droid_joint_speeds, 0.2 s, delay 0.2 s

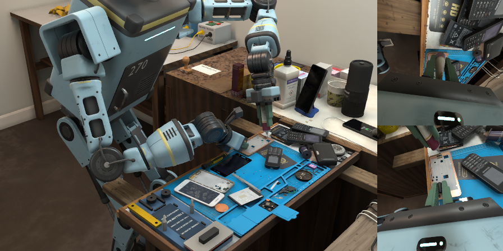R joints 50 19 -45 107 -127 59 -27, 452 40 784, 21 77 -60, 96 -27 0, 11. L joints 119 47 -115 119 64 -51 -25, 482 160 818, 29 -24 -93, 90 -25 35, 22. Torso joints 399. Base. Camera 945 -1145 1535, -45 76 -47, 86 51 0

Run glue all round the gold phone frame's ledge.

[0.00, 0.00, 0.00, 0.00, 0.00, 0.00, 0.00, 0.93, -0.01, -0.06, 0.02, -0.11, 0.07, 0.01, -0.07, 0.82, 0.000, 0.000, 0.000, 0.00]
